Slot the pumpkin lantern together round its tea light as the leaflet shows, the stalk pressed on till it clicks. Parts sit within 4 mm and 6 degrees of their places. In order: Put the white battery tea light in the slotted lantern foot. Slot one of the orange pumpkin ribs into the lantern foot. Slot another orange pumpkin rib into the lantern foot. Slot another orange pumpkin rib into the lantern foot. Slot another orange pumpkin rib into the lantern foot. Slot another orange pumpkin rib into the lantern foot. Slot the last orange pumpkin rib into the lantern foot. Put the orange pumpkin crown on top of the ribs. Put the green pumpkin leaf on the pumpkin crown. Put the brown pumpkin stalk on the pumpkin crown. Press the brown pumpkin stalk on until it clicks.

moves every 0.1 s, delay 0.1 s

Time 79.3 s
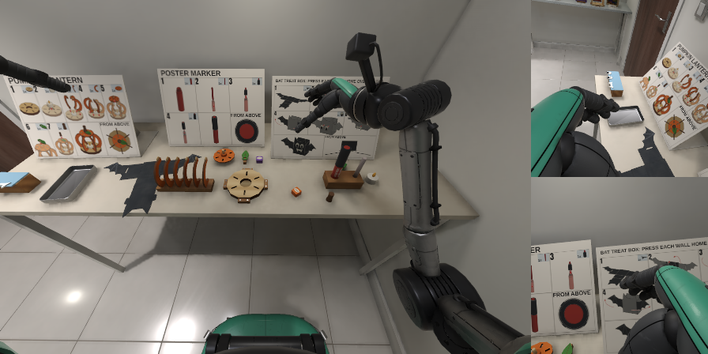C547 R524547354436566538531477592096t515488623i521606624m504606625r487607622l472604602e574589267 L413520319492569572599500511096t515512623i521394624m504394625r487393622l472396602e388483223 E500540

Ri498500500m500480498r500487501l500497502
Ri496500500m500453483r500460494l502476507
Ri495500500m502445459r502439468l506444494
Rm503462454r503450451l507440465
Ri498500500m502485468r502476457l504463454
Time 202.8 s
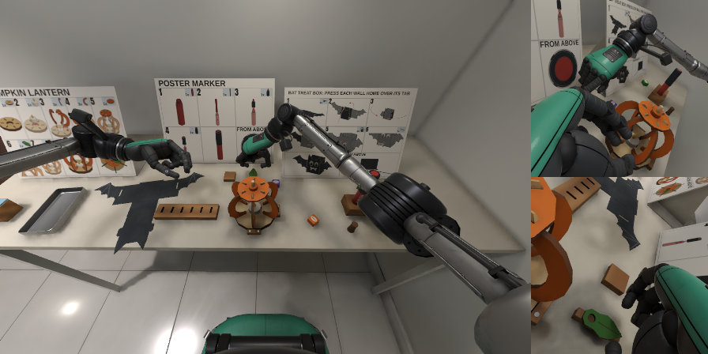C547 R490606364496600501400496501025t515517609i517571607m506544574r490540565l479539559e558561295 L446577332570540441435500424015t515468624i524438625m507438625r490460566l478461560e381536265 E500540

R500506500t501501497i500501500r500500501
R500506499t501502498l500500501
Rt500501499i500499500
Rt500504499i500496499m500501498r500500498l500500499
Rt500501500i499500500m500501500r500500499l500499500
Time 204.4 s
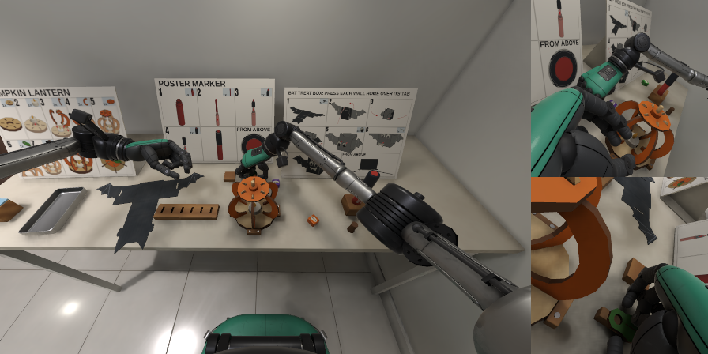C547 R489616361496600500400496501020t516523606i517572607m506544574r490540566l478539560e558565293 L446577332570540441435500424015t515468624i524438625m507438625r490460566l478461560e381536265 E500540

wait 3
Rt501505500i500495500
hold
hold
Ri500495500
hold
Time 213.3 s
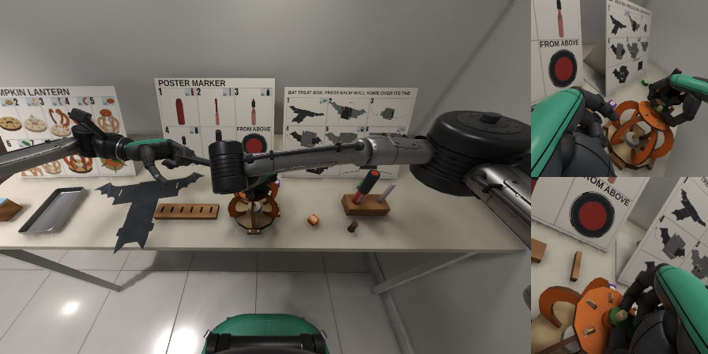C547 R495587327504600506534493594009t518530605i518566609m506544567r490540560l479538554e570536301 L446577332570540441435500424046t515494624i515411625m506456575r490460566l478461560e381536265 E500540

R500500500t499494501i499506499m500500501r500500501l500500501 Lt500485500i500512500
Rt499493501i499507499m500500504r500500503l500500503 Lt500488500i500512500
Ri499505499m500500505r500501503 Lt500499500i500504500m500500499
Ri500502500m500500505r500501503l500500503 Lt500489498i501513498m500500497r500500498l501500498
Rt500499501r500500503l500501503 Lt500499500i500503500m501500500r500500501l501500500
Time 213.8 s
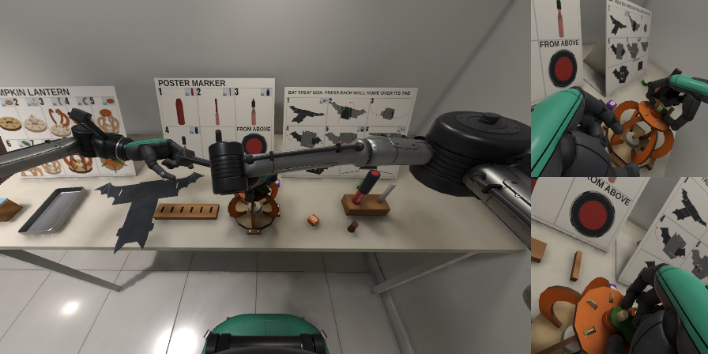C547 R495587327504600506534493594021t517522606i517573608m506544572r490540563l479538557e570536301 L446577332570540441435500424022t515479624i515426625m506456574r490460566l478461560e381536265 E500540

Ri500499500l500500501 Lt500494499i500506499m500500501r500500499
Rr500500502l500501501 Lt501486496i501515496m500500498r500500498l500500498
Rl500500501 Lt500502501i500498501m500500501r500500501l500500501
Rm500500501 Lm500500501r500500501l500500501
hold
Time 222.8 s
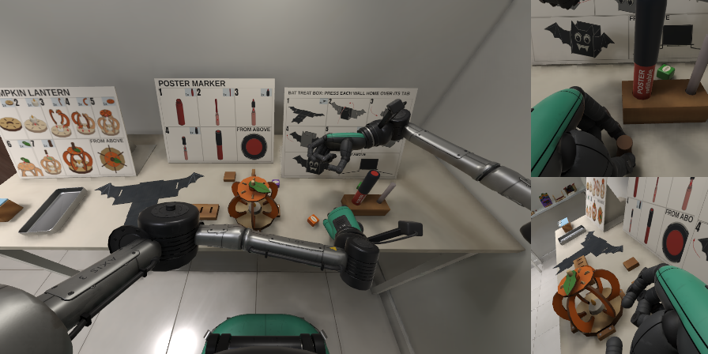C547 R537580339445552435424500565021t517522607i517572608m506544575r490540566l479539560e608550276 L562609311555582518526503404004t515467624i516441625m507455563r490457556l479461553e457572288 E500540

L479464505500513500500
L465463509500517500500
L454465511500518500500e435477512
L449466511500519500500e429473505
L448467511500519500500e429470497
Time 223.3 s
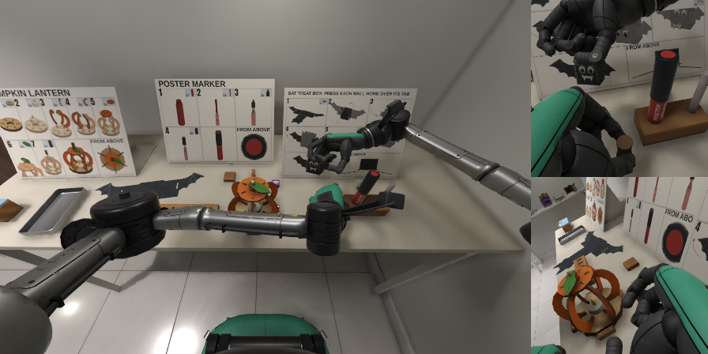C547 R537580339445552435424500565021t517522607i517572608m506544575r490540566l479539560e608550276 L546592315557582503501503400004t515467624i516441625m507455563r490457556l479461553e430563293 E500540

L447468512500519499500e431468489
L447470512500519500500e435466482
L446471513500519500500e441465476
L445472513500519500500e448465472
L444474513499519500500
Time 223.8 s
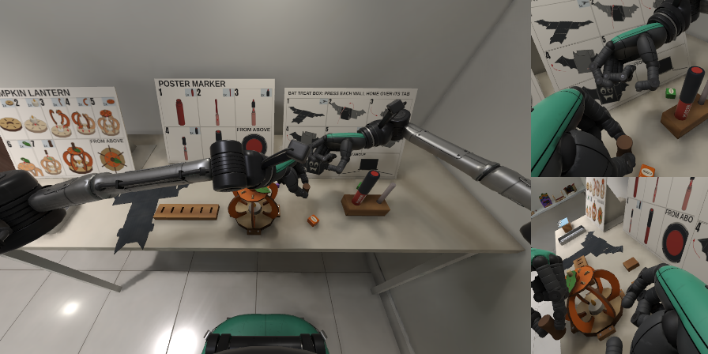C547 R537580339445552435424500565021t517522607i517572608m506544575r490540566l479539560e608550276 L518576321555582484467504406004t515467624i516441625m507455563r490457556l479461553e398545284 E500540

L445476514499519499500
L450484514500519499500
L457495512500518499500
L474508507500514500500
L490516503500508500500
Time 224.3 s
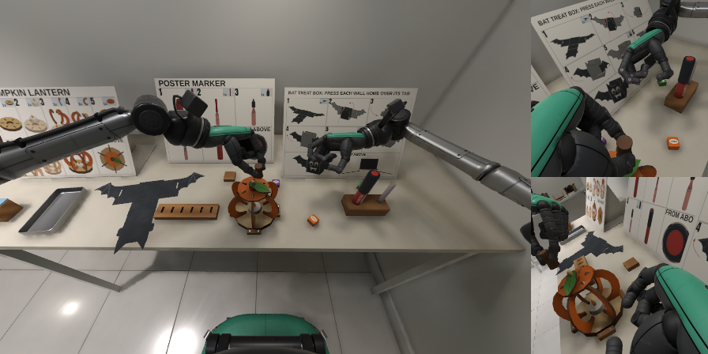C547 R537580339445552435424500565021t517522607i517572608m506544575r490540566l479539560e608550276 L493569326548582467439504421004t515467624i516441625m507455563r490457556l479461553e386540273 E500540

L498513501
hold
hold
L500500500
hold
L501503501
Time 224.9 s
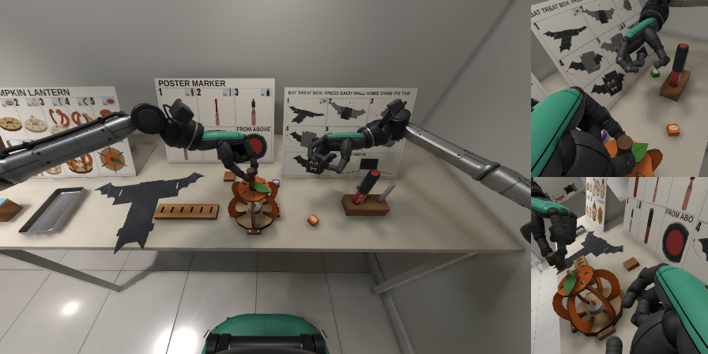C547 R537580339445552435424500565021t517522607i517572608m506544575r490540566l479539560e608550276 L491573326546582465435504424004t515467624i516441625m507455563r490457556l479461553e387542273 E500540

L502505502
L502506503499500499500
L501506503
L500507502
L500508500
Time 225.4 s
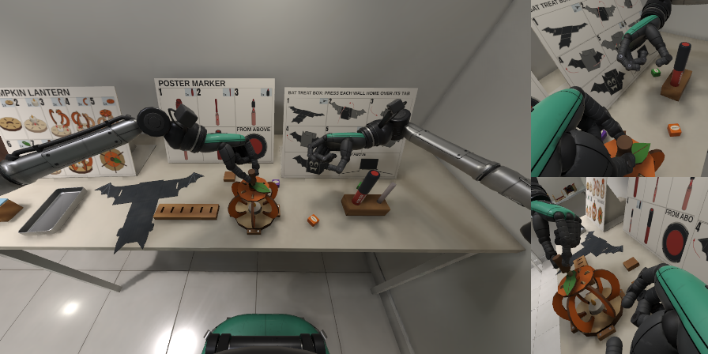C547 R537580339445552435424500565021t517522607i517572608m506544575r490540566l479539560e608550276 L492576328547581464435504424004t515467624i516441625m507455563r490457556l479461553e388544274 E500540

L500509500
L500509500
L500508500
hold
hold
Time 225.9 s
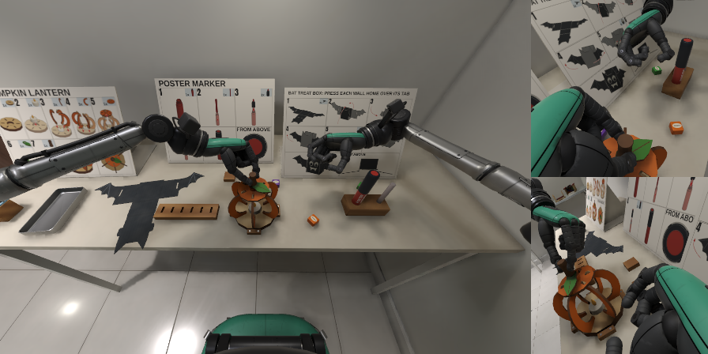C547 R537580339445552435424500565021t517522607i517572608m506544575r490540566l479539560e608550276 L492579328547581465435505424003t517467624i516441625m507455563r490457556l479461553e388545274 E500540

L500504499
Lt500487496i502513496l500501501
Lt500496499i501504499
Lt500501500i500499500l500499500
Lt500501500l500499500
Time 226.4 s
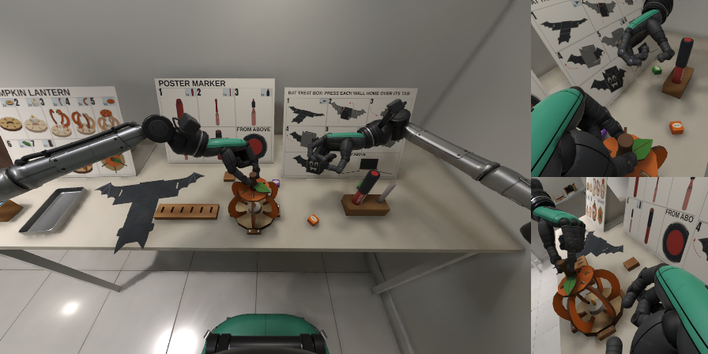C547 R537580339445552435424500565021t517522607i517572608m506544575r490540566l479539560e608550276 L492579328547581465435504424005t517467624i516439626m507455563r490457556l479461553e388545274 E500540

Lt500502500i500499500
Lt500502500i500498500l501500500
Lt499506500i499494500m500500502r500501502l501500501
Li499493500
Lt498504500i499495500m500501507r500502506l500500502
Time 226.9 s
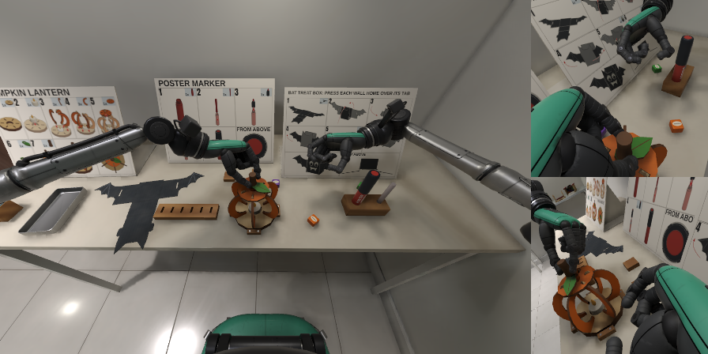C547 R537580339445552435424500565021t517522607i517572608m506544575r490540566l479539560e608550276 L492580328547581464435504424014t517473624i515434626m507455564r490458557l479461554e388545273 E500540

Lm500501504r500501504l500500504
Lm500501507
Lm499500505r500500502l500500503
L500498500m499500505r500500502
L500493500r500500502l500500502
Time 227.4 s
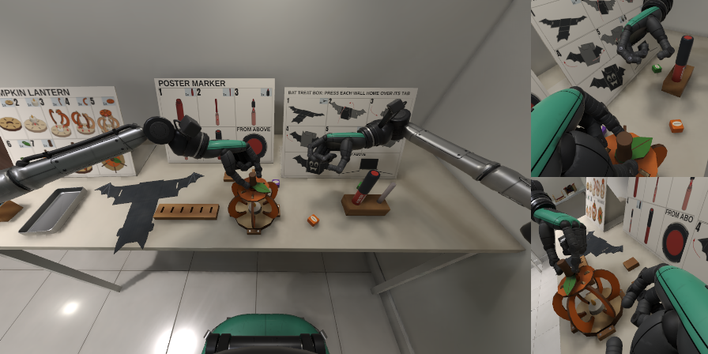C547 R537580339445552435424500565021t517522607i517572608m506544575r490540566l479539560e608550276 L492580328547581464435504424016t515475624i515431626m506457573r490459563l478461558e388545273 E500540

L500487500m500500501r500500502l501500501
L500482499r500500502l501500501
L499480498r500500502
L496484495
L492491492
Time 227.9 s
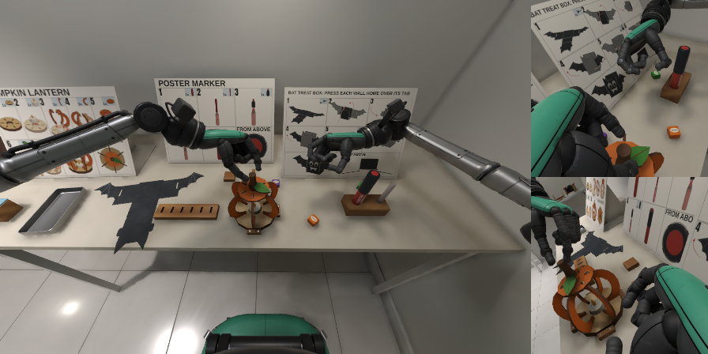C547 R537580339445552435424500565021t517522607i517572608m506544575r490540566l479539560e608550276 L491571327547581464435504424016t515475624i515431626m506457574r490459566l479461559e387542273 E500540

L490497490
L490500490
L494500493
hold
hold
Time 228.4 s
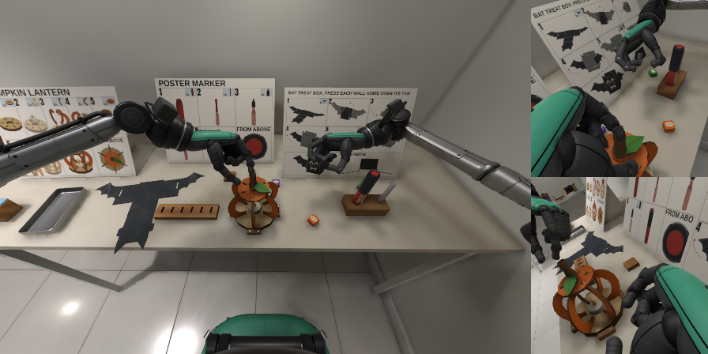C547 R537580339445552435424500565021t517522607i517572608m506544575r490540566l479539560e608550276 L488571323547581465435504424016t515475624i515431626m506457574r490459566l479461559e384541269 E500540

hold
hold
L500502501e500497501
L500504501
L500505501
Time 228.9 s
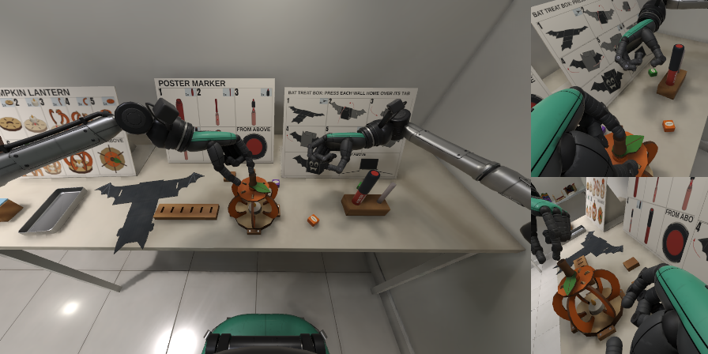C547 R537580339445552435424500565021t517522607i517572608m506544575r490540566l479539560e608550276 L488572324547581464435504424016t515475624i515431626m506457574r490459566l479461559e384540269 E500540

L500505500
L500506500
L500509500
L500511499
L500512499
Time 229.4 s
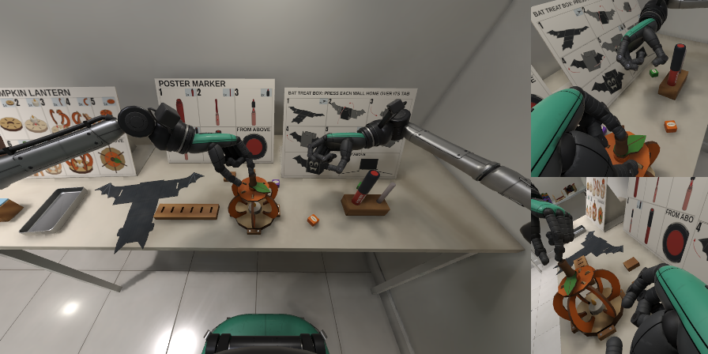C547 R537580339445552435424500565021t517522607i517572608m506544575r490540566l479539560e608550276 L488573324548581465435505424015t515475624i516433625m506457574r490459566l479461559e384541269 E500540

Li498498500
L500508499
hold
Li497497501
L500506499t500504500i497493501
L500498498t500509500i497486500
L498488499499499502500t500514500i497478500
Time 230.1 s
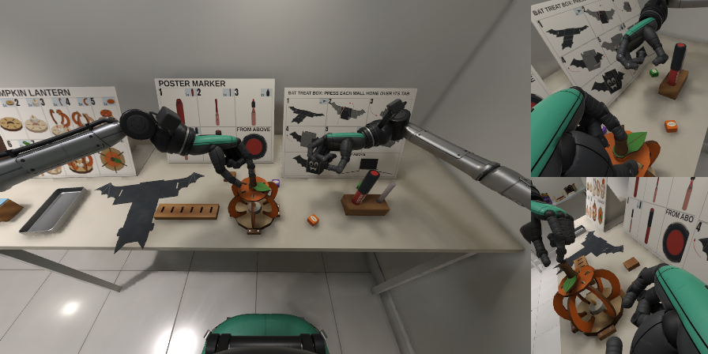C547 R537580339445552435424500565021t517522607i517572608m506544575r490540566l479539560e608550277 L488574324548581465435506424017t515477624i515432625m506457574r490459566l479461559e384541269 E500540

L494476502499491501500t500512500i498477499
L487471505499482501500t500508500i501493500
L473481511499474501500i502503500
L460494518498471501500
L454504521498471500500
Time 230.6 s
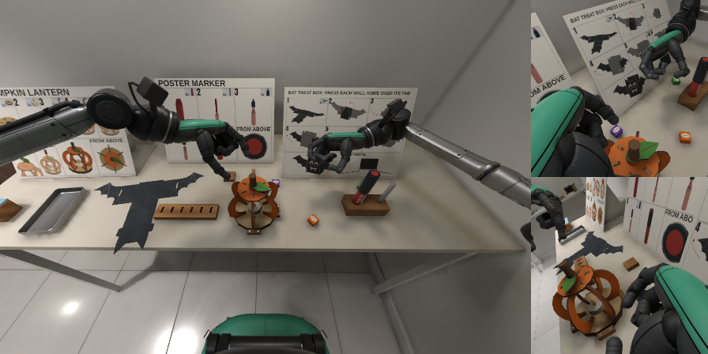C547 R537580339445552435424500565021t517522607i517572608m506544575r490540566l479539560e608550276 L480564328554581479460503408041t515491624i514413625m506457574r490459566l479461559e378535260 E500540

L457509521498472500500
L466509517499478501500
L477507511499485501500
L489504506499492500500
L496501502500497500500
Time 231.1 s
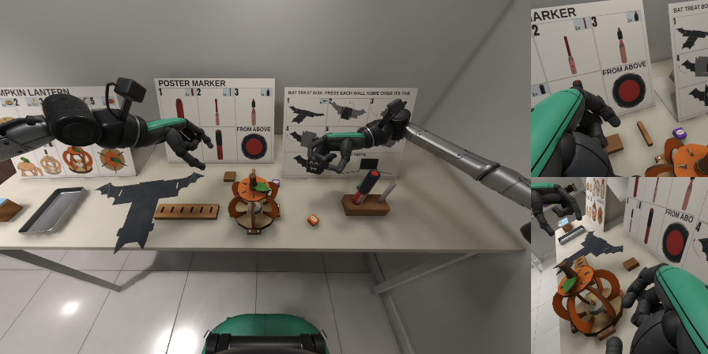C547 R537580339445552435424500565021t517522607i517572608m506544575r490540566l479539560e608550276 L462568338558582499498500400040t515491624i515415625m506457574r490459566l479461559e375533251 E500540

hold
hold
hold
hold
hold
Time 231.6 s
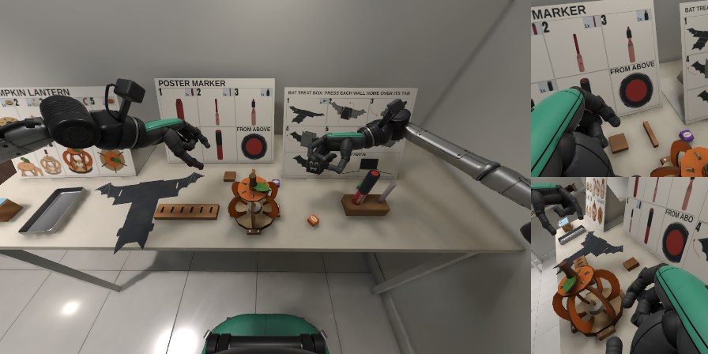C547 R537580339445552435424500565021t517522607i517572608m506544575r490540566l479539560e608550276 L462568338558582500499500400040t515491624i515415625m506457574r490459566l479461559e375533251 E500540

hold
hold
hold
hold
hold
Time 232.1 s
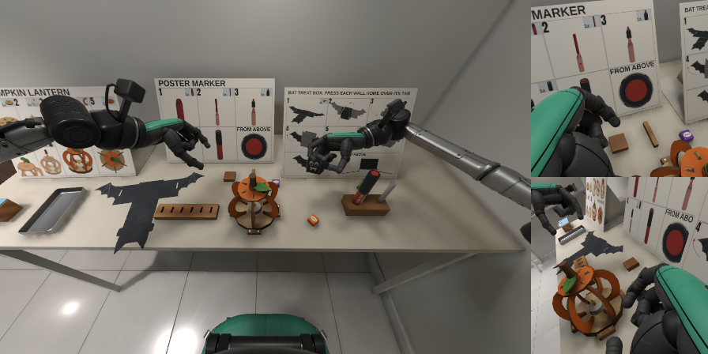C547 R537580339445552435424500565021t517522607i517572608m506544575r490540566l479539560e608550276 L462568338558582500499500400040t515491624i515415625m506457574r490459566l479461560e375533251 E500540

done
